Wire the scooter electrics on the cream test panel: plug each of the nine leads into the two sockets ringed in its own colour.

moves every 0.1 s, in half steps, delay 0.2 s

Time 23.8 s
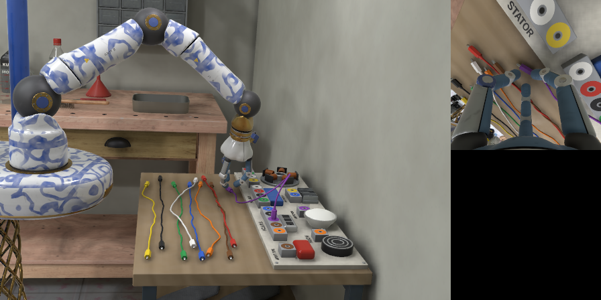C516 R509633638485595527544531416022t500481647i516509646m484510647e453527618

R496516510515494507500
R491514504508496503500
R484512499
R478508498
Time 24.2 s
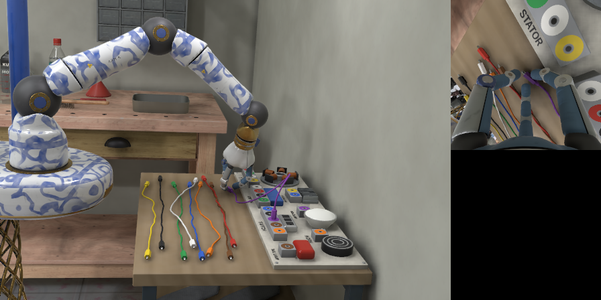C516 R509636640478591536546542422022t500481647i516509646m484510647e457531614

R476502497i500501500
R477498495498500499500
R482496491493500496500
R497486486484500492500
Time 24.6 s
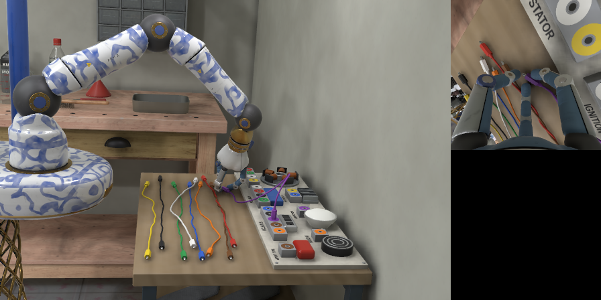C516 R504637640479591536547542422022t500481647i517509647m484509647e456528614

R509476482477500488500
R512476484478500486500
R510482487481500488500
hold
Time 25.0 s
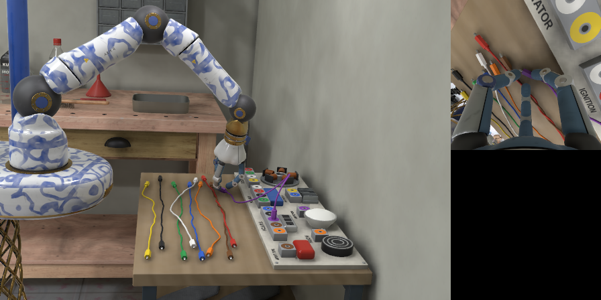C516 R505634636486596524549527417022t500481647i516510647m484510647e450523619

hold
R500500500498500499500
hold
hold
